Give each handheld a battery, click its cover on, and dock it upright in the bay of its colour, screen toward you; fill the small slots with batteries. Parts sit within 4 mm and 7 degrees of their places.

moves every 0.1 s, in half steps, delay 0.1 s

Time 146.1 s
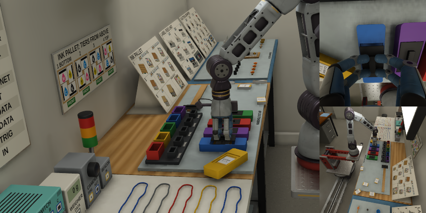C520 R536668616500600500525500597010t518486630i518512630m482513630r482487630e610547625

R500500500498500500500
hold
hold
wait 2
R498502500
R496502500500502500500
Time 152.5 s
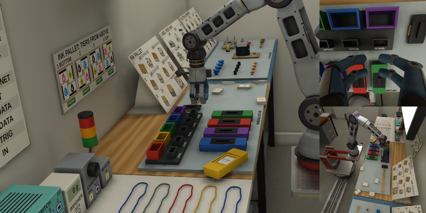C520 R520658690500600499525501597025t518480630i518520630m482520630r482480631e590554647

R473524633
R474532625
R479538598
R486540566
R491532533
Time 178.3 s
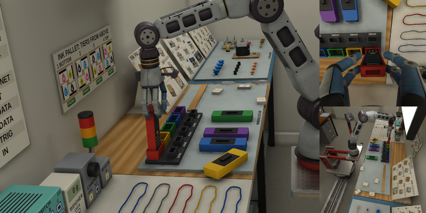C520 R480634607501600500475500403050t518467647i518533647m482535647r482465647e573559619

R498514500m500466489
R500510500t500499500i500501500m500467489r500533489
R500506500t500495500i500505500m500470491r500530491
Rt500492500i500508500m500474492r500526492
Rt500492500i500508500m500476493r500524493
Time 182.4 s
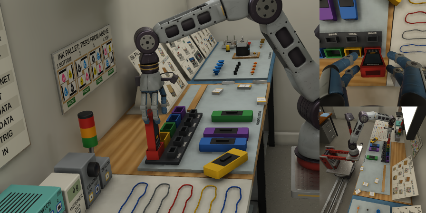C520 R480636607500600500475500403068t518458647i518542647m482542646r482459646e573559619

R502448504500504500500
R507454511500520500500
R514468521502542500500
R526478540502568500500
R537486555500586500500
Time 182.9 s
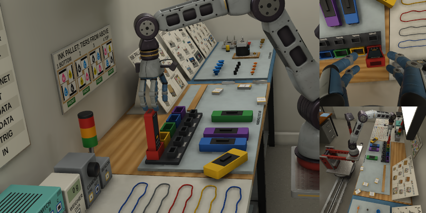C520 R482626610500600500457500410068t518458647i518542647m482542646r482459646e577556621

R545494570500594500500
R549502574500598500500
R552508579500598500500
R554512581500600500500
R554516585500598500500
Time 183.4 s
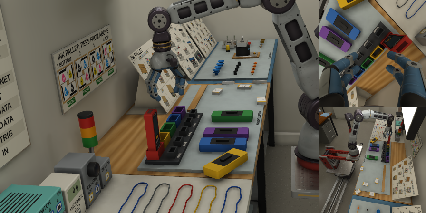C520 R494625628500600500404500471068t518458647i518542647m482542646r482459646e589551627

R557518587502598498500
R559522587502598498500
R559524587502600500500
R559528589502600500500
R559532591500598500500
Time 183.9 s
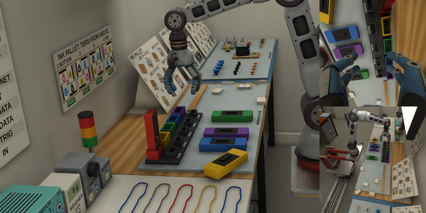C520 R508631650500600500416500554068t518458647i518542647m482542646r482459646e600549631

R559538591500598500500
R561542593502598500500
R561552593502600498500
R561560593502596498500
R554574585502584498500
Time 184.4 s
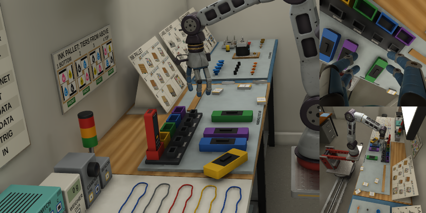C520 R523642673500600499486501599068t518458647i518542647m482542646r482459646e604548635

R547582574502566500500
R533580549502538500500
R519568528
R507546511
R502528504500500500500
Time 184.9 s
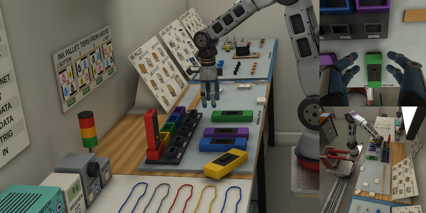C520 R532660687500600500525500597068t518458647i518542647m482542646r482459646e600550641

hold
R500504500
hold
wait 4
R500504498
R500510498
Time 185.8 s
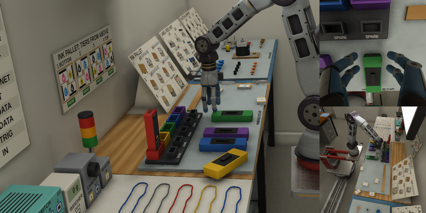C520 R533662687500600500526500597068t518458647i518542647m482542646r482459646e599550641

R500518498
R500522498500498500500
R500526498
R500528500
R500526500
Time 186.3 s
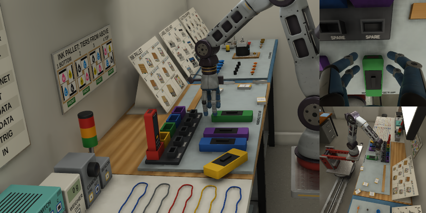C520 R533667686500600500525500597068t518458647i518542647m482542646r482459646e597551643

R500522500
R500518500
R500516500
hold
hold
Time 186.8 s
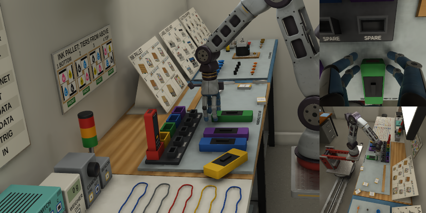C520 R533672686500600500525500597068t518458647i518542647m482542646r482459646e594552644

hold
Rt500504500i500497500m500496500r500504500
Rt500505500i500495500m500495500r500505500
Rt500505500r500505500
Rt500505500i500495500m500495500r500505500
Rt500505500i500495500m500495500r500505500
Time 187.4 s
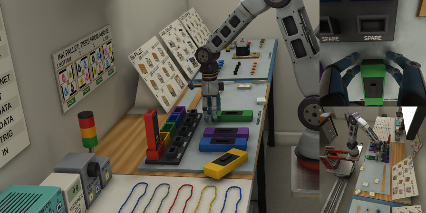C520 R533672686500600500525500597059t518463647i518538647m482538646r482463646e595552644

Rt500503500
Rt500505499i500492499m500490499r500509499
Ri500492499r500510499
Rr500510498
Rt500498501i500503501m500496500r500503500
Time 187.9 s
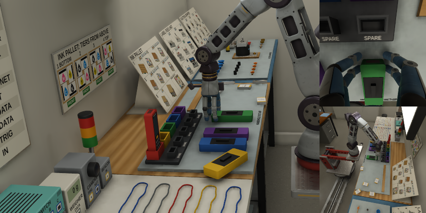C520 R533672686500600500525500597043t518469646i518529646m482536647r482464647e595552644

Ri500505501r500504500
Rm500495500
Rm500494500r500505500
Rm500493500r500506500
hold
Rm500492499r500507499
Rr500508499
R500498500m500491499
R502486500r500509499
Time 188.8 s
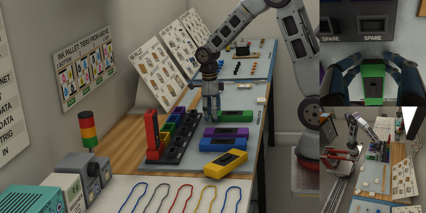C520 R533672686500600500525500597050t518467647i518532647m482536647r482464647e595552644

R506468497m500490499
R516440496500500498500m500490498r500510498
R527422493499500494500m500489498
R539414490497500488500r500511498
R551420487496500482500m500488498r500512498
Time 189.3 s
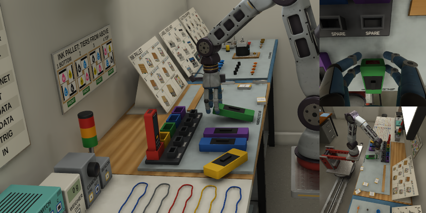C520 R537660685502600500525500597050t518467647i518532647m482536647r482464647e604549638

R563428484494500476500
R573438481494500475500m500487497r500513497
R580452480493500473500
R588464479494500475500r500514497
R588478479494500478500m500486497
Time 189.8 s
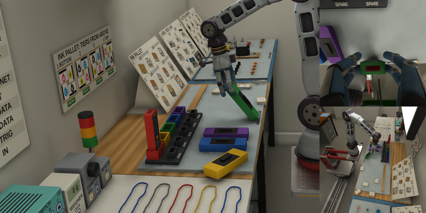C520 R554644681521598495525500597050t518467647i518532647m482536647r482464647e613547632

R582488480496500484500
R563496484497500490500m500485497r500515497
R539494490
R516484494m500484497r500516497
R498468496500490498500
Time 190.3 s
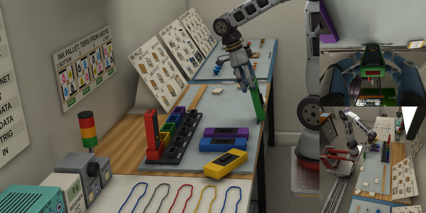C520 R570641677529595492525500597050t518467647i518532647m482535647r482464647e621546626

R475454492500462500500r500517497
R456448486500432502500m500483496
R442450479500412504500r500518497
R431458476498402504500m500482496r500518496
R423466473498400504500r500519496
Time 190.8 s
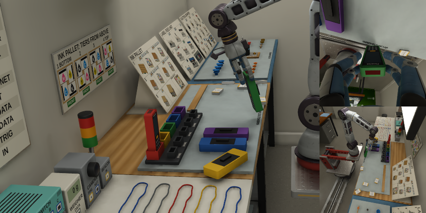C520 R561630674528596507476500597050t518467647i518532647m482535647r482464647e624547625

R421472471496398504500m500482496
R419476470496398502500m500481496r500520496
R417480470496398502500
R415484468496398502500
R415484470494398503500m500480496r500521496
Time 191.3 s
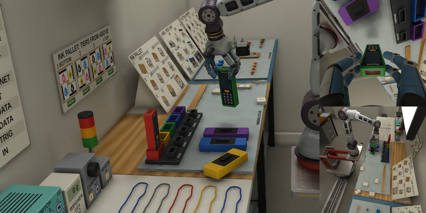C520 R540624667511597523410500543050t518467647i518532647m482535647r482465647e622546626

R413486470494398501500m500480495r500521495
R411488470494398501500m500479495
R411492470496398500500r500522495
R411494470496398500500
R409498471496398498500m500478495
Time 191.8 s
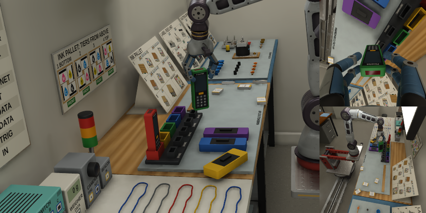C520 R518622659491598520410501457050t518467647i518532647m482535647r482465647e613547628

R409500471496400498500r500523494
R413504472496404498500m500477495
R421510475498418498500r500524494
R436520480500444500500m500477494
R454524484500470500500m500476494
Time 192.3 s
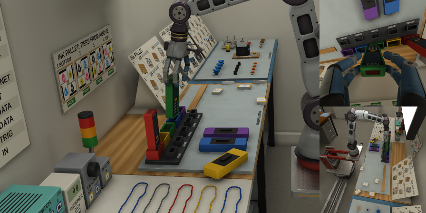C520 R496623652484598506467500406050t518467647i518532647m482535647r482465647e597549630

R475520490r500525494
R490512497m500475494
R498504500r500525493
hold
Rm500474494r500526493
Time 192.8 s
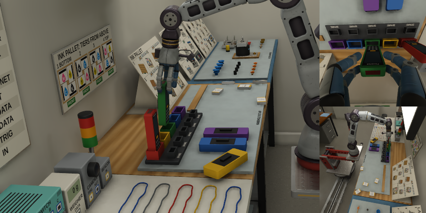C520 R491627650483598505475500403050t518467647i518532647m482535647r482465647e594550631

Rm500474493
Rm500473493
Rr500527493
hold
Rm500472493
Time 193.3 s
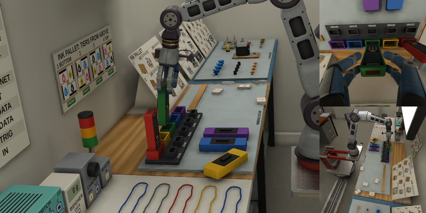C520 R491627650483598505475500403050t518467647i518532647m482535647r482465647e594550631

Rr500527492
Rm500472492r500528492
Rm500471492
hold
Rr500529492
Rm500470492
hold
R504500500m500470491r500530491
R506500499m500469491
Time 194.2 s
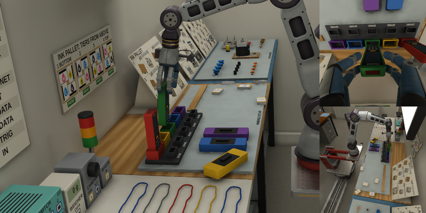C520 R491627650483598505475500403050t518467647i518532647m482535647r482465647e594550631

R512500499
R514502499
R516502496r500531491
R512502497m500468491
R508502497m500468490r500531490
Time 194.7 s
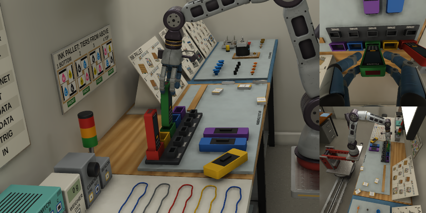C520 R494628650483598505475500403050t518467647i518532647m482535647r482465647e597549630

R502508500r500532490
R498510500m500467490
R498512502
R494514503
R492516503r500533490
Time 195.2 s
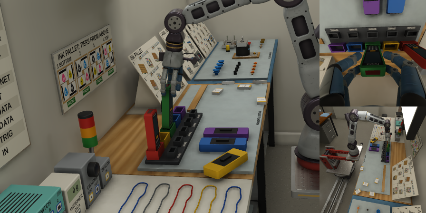C520 R494631650483598505475500403050t518467647i518532647m482535647r482465647e596550630

R486520503
R486520503m500466489r500533489
R488522503r500534489
R496520500
R498516500m500465489
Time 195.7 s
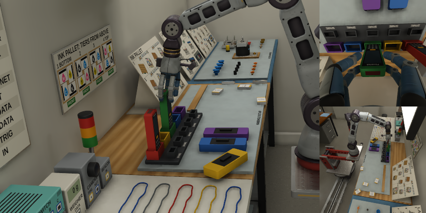C520 R491637651483598505475500403050t518467647i518532647m482535647r482465647e592551631

R500510500t500499500i500501500
R500504500t500496500i500505500m500469490r500531490
Rt500492500i500508500m500473492r500527492
Rt500492500i500509500m500475493r500524493
Ri500506500m500476493r500523493
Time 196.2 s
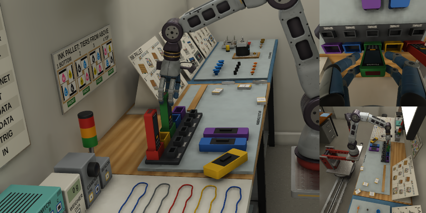C520 R491638651483598505475500403063t518460647i518539647m482535647r482465647e592551631

Rm500477493r500522493
Rm500479494r500521494
Rm500480495r500520495
Rm500482495r500519495
Rm500483496r500518496
Rm500484496r500517496
Rm500485496r500515496
Rm500486497r500514497
Rm500487497r500513497
Rm500489498r500512498
Rm500490498r500510498
Rm500491498r500509499
Rm500492499r500508499
Rm500493499r500507499
Rm500494499r500506499
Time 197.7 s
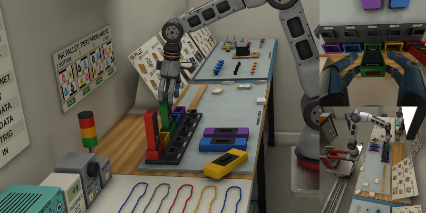C520 R491638651483598505475500403068t518458647i518542647m482537646r482464646e592551631

Rm500495499r500505499
Rm500496500r500504500
Rm500497500r500503500
Rm500498500r500502500
Rm500499500r500501500
Rm500500499r500499500
Rm500501500
Rm500502500r500498500
Rm500502500r500497500
Rm500503500r500496500
Rm500503500
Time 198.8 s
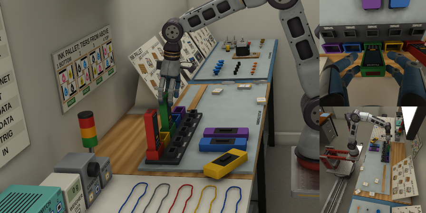C520 R491638651483598505475500403068t518458647i518542647m482539646r482460646e592551631

hold
R500500500500498500500
hold
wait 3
R500486500
R500472500
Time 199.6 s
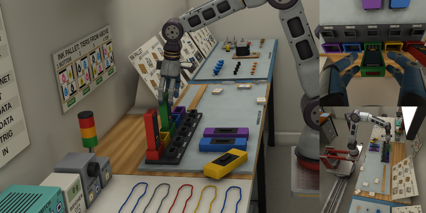C520 R491638651483598505475500403068t518458647i518542647m482541646r482459646e592551631

R500456500
R504456498
R514468483
R527490469500502500500
R533508463500512500500
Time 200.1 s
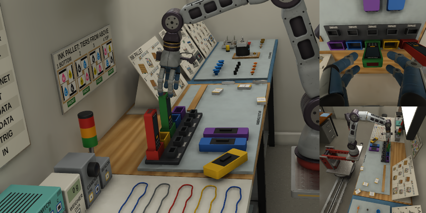C520 R493629649483598505475500403068t518458647i518542647m482541646r482459646e597549630

R531516463500526498500
R527520465498550496500
R523518468498572496500
R523520470498588496500
R521522470495596494500
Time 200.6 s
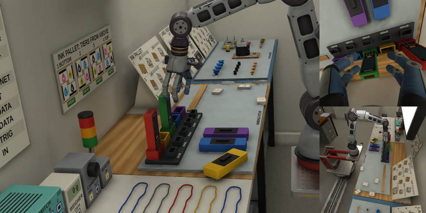C520 R500633640487599510440500420068t518458647i518542647m482541646r482459646e600549627

R521522472494600497500
R520520474494600497500
R520520474496600498500
R518522476494600499500
R518522478494600501500
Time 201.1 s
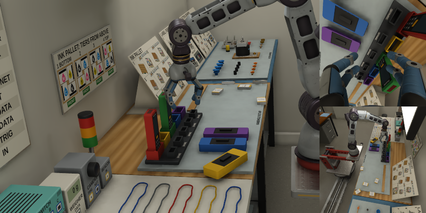C520 R506638633499599511400500493068t518458647i518542647m482541646r482459646e597549626

R518524478494600501500
R518526478494600503500
R518526478494600503500
R518526480496600504500
R516530480496600504500
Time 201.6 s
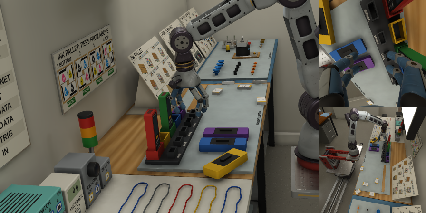C520 R510645627504600504430500572068t518458647i518542647m482541646r482459646e597549626

R518532480496600504500
R516536482498598504500
R514538483501590506500
R513542485501578506500
R511544487500554504500
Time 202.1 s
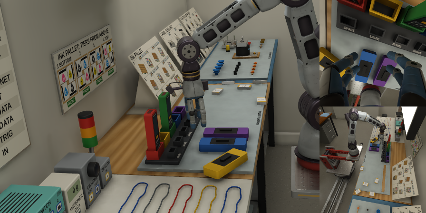C520 R514654623501600500506500600068t518458647i518542647m482541646r482459646e599549625

R507546491500530502500
R504536496500512500500
R502524498
hold
hold
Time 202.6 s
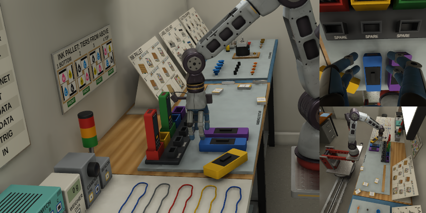C520 R516662621500600500525500597068t518458647i518542647m482541646r482459646e596550625

hold
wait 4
R500506500
R500512500
R500518498
R498520498
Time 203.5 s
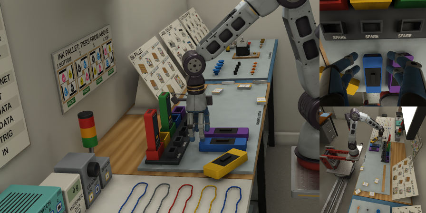C520 R516664621500600500525500597068t518458647i518542647m482541646r482459646e595550625

R498524498
R500526500
R500526500
R500524500
R500520500
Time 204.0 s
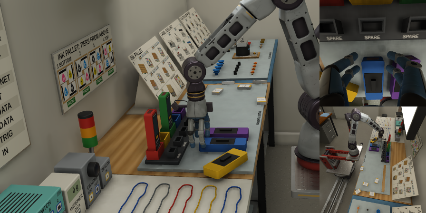C520 R515670621500600500525500597068t518458647i518542647m482541646r482459646e591551624

R500514500
hold
R500502500
Rt500502500i500498500m500498501r500502501
Rt500505500i500495500m500495501r500505501
Rm500495500r500505500
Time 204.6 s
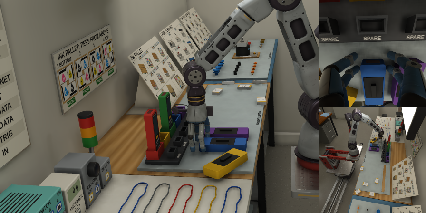C520 R515672621500600500525500597066t518459647i518541647m482541647r482459647e590551624

Rt500505500i500495500m500495500r500505500
Rt500505500i500495500m500495500r500505500
Rt500503499i500496499m500496499r500504499
Rt500505498i500492498m500490498r500509498
Rt500505499i500492499m500489498r500511498
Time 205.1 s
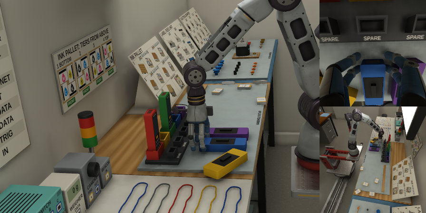C520 R515672621500600500525500597052t518466646i518534646m482537647r482464647e590551624

Ri500494499
Rt500502500
Rt500497501i500505501m500496500r500503500
Rr500504500
Rm500495500
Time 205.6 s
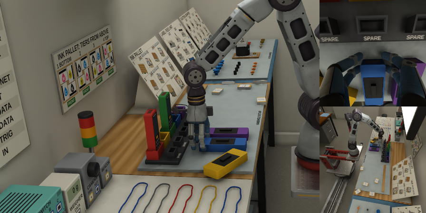C520 R515672621500600500525500597044t518469646i518529646m482536647r482464647e590551624

Rm500494500r500505500
Rm500493500r500506500
hold
Rm500492499r500507499
Rr500508499
R502490500m500491499
R506474499r500509499
R514448497m500490498
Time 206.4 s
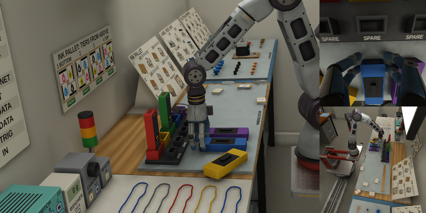C520 R516670621500600500525500597049t518468647i518533646m482536647r482464647e592551624

R522426494500500496500r500510498
R535414491497498490500m500489498r500511498
R547416487494498484500m500489498
R561424484494500478500m500488498r500512498
R571436481494500475500
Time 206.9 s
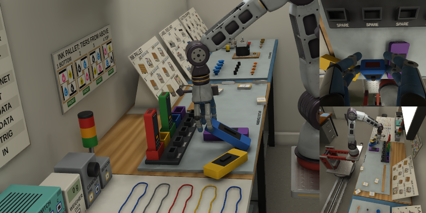C520 R526651618509600497525500597049t518467647i518533646m482536647r482464647e606548625

R578448480493500473500r500513497
R584460480494500475500m500487497
R588474477496500478500r500514497
R586486478496500482500m500486497
R569494483497500488500r500514497
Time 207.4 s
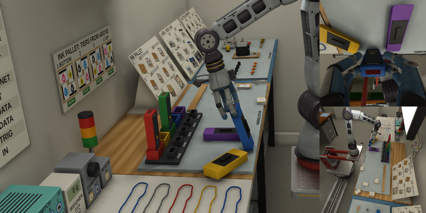C520 R547642613527596493525500597049t518467647i518533646m482536647r482465647e618547625

R547498489m500485497r500515497
R522486496
R504470502500500498500m500484497r500516497
R476448522
R452434547500498498500m500483496
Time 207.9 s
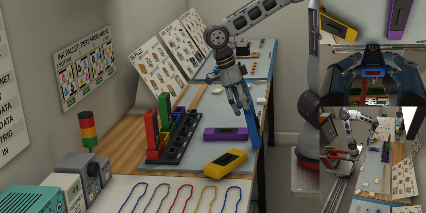C520 R552636613529595492525500597049t518467647i518533646m482536647r482465647e623546626

R429436573500490500500r500517496
R418446586500474500500m500482496
R418464586500444502500r500518496
R425474578500416504500m500482496
R436482566500398504500m500481496r500519496
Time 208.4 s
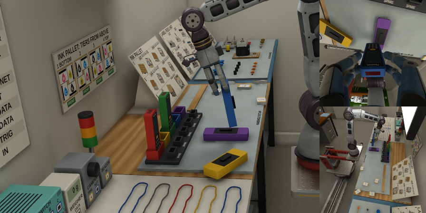C520 R533625632529596502490501600049t518467647i518533646m482535647r482465647e608547626

R442486562500394504500
R447488557500392504500m500480496
R451490555498392504500r500520496
R453492553498392504500
R455494551496394504500m500479495
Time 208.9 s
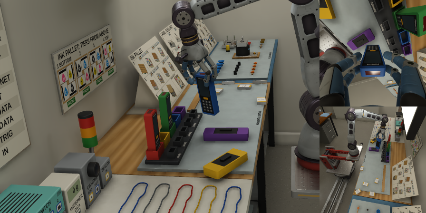C520 R520622648514597521415501553049t518467647i518533646m482535647r482465647e605548627

R456494548496394502500r500521495
R458496548496394502500m500478495
R458496548496394500500r500522495
R460498548496394500500
R460502546496394498500m500477495r500523495
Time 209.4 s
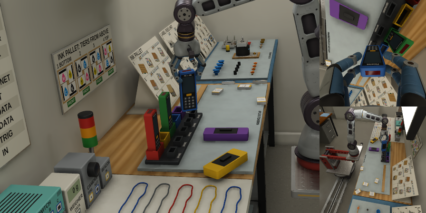C520 R508621660493598520406500465049t518467647i518533646m482535647r482465647e605548629

R462502546498394500500
R462508544498396498500
R466510541498402498500m500476494r500524494
R469516535500424498500
R476516526500448500500r500525494
